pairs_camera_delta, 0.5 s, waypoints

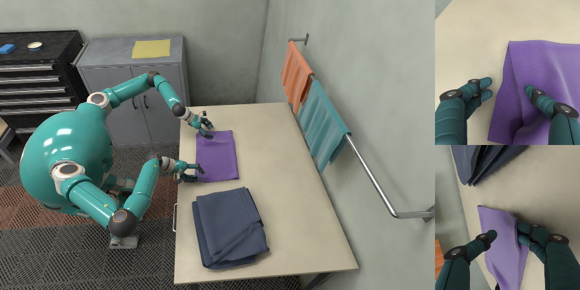R -91 143 1172, 75 34 57, -64 59 49, 35, tips 0 -26 146, 12 25 147, -12 26 147. L -42 -81 1400, 67 43 60, 10 76 -64, 54, tips 0 38 146, 12 -34 147, -12 -33 146. Base. Camera 1802, 0 -67 -74

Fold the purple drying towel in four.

R: position x=-30 y=-4 z=-8 grip=+1 thumb thumb_x=+0 thumb_y=+0 thumb_z=+0 index index_x=+0 index_y=+0 index_z=+0 middle middle_x=+0 middle_y=+0 middle_z=+0 | L: position x=-1 y=-11 z=-10 rotation rx=+0.0 ry=-0.3 rz=-0.4 grip=-4 thumb thumb_x=+0 thumb_y=-4 thumb_z=+0 index index_x=+0 index_y=+0 index_z=+0 middle middle_x=+0 middle_y=-1 middle_z=+0 | base forward=+0 left=+0 turn_left=+0.0
